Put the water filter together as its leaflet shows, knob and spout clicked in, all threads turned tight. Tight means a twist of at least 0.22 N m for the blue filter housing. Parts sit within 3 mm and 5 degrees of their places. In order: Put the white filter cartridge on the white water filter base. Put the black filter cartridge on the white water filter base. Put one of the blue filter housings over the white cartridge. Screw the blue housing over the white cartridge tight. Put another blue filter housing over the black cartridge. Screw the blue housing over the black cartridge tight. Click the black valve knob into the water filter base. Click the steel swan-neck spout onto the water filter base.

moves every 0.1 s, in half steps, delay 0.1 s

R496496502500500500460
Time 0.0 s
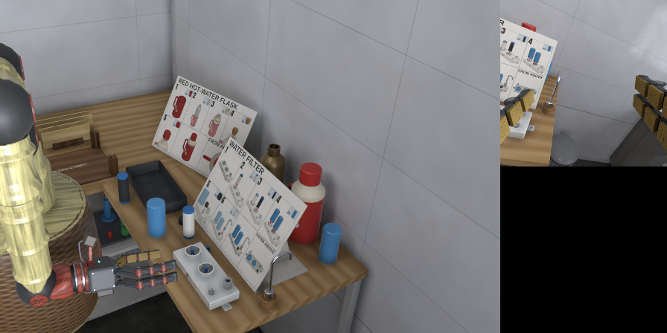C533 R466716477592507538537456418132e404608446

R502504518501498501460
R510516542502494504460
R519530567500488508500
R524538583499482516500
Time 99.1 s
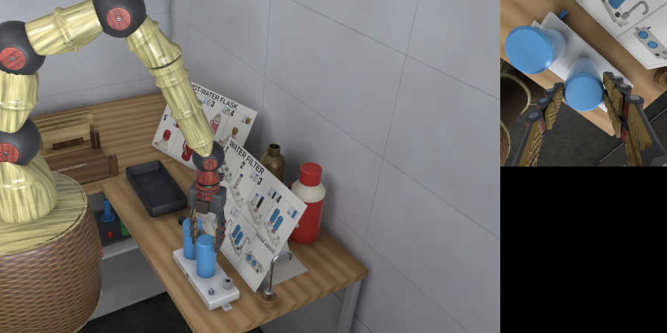C533 R484753540500600501596500472057e436592530

hold
hold
R497498500
hold
hold
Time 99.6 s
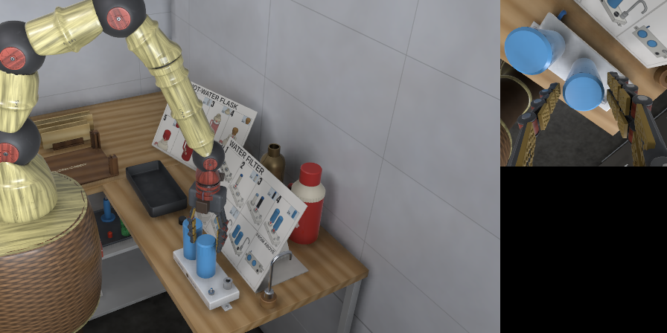C533 R484753540500600501595500470068e436592531

hold
R497478497
R497456500
R493436507501502499500
R484434520506502497482
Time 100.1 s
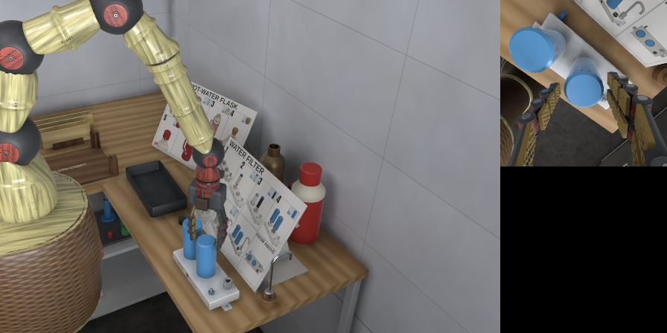C533 R484749540500600501595500470068e433589530

R468440546514502497500
R449454573521504495500
R440470589527506492500
R437482591532506489500
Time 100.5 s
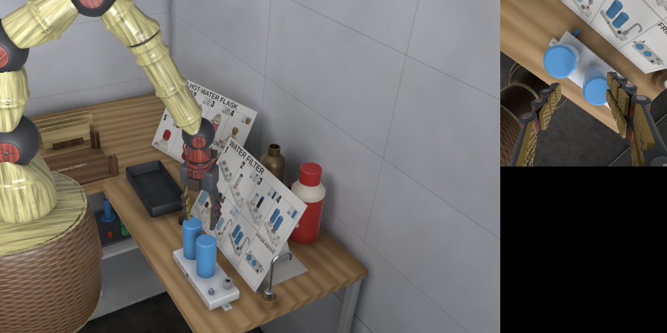C533 R478737549503600509595500468063e421581530

R441494587534508490500
R445506580534508490500
R450522571532506489500
R454538564532506489500
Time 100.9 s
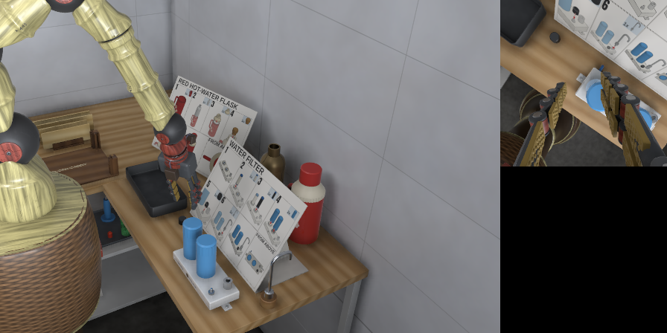C533 R466736568512595529593500463050e407582530

R458550557531506488500
R468554546526506489500e472576495
R473556538524504489500
R480558536522504491500e516560512
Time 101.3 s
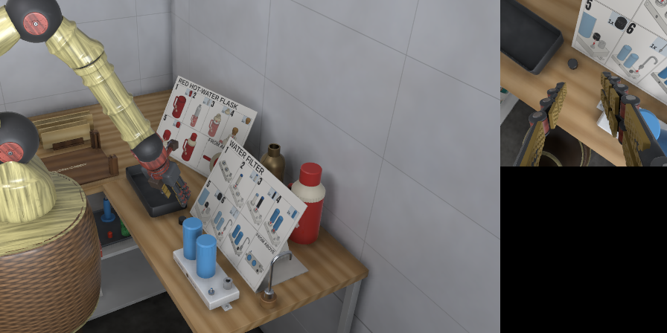C533 R457746581521586547592500460050e394597528

R482562537521504492500e555550532
R488560533518506492500
R498554528514504491500
R499540518510502493500
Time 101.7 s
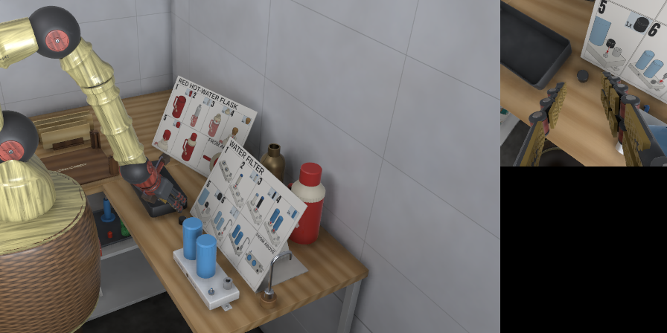C533 R455758589527578557590501457050e403608533

R499518507506502497500
hold
hold
hold
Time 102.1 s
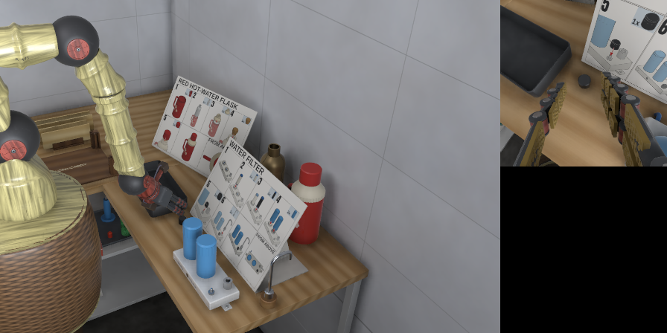C533 R455764592529574560590500456050e408613537

hold
hold
R500498497
hold
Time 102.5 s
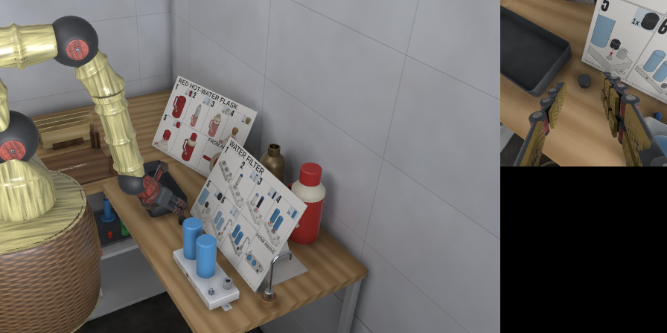C533 R455764592530574560590500456050e408613537

hold
R505518510
R512538522e544536532
R517552529e560548544
